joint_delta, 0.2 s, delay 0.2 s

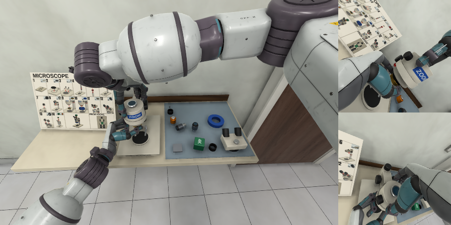R joints 131 12 -101 104 66 -100 124, 689 119 974, 1 0 -100, 85 -53 1, 80, tips 21 5 154, 34 105 154, 9 106 155. L joints 28 37 -22 120 -15 -18 136, 689 125 866, 53 -85 -5, -85 -53 -1, 25, tips 22 -26 153, 23 -87 155, 9 -56 79. Torso joints 395. Base. Head -3 43. Camera 233 -4 1351, 73 -4 -68, -5 -100 0

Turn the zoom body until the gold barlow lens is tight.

R500500502500504499500485t502516500i499490500m499490499 L465407523527381406515485t503482496i502518496m500501501 B500500500
